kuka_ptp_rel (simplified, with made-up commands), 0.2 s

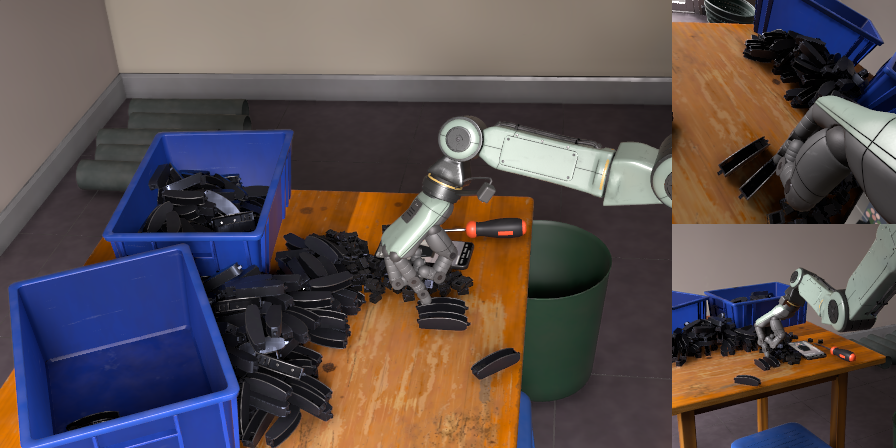R joints 78 42 56 26 -79 -36, 320 -640 31, 2 22 -98, 77 -63 -12, 0, tips 28 52 97, 23 59 149, 7 53 90, -13 48 80. Torso joints 466. Camera 1489 105 1058, -66 -52 -54, -57 82 -8

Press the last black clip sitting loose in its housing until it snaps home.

PTP_REL {A1 -0.06, A2 1.11, A3 0.17, A4 -0.59, A5 -2.43, A6 1.08}
